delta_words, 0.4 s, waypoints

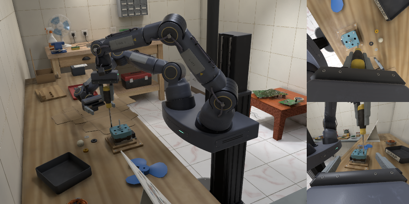R -278 508 1179, 65 7 -76, -76 0 -65, 110. L -224 411 1072, 0 100 0, -100 0 2, 29. Base. Camera 640, -2 38 92, 100 5 0

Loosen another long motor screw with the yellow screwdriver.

R right 0 L right 1 down 2 away 1 ccw 56 close 29 B500500500
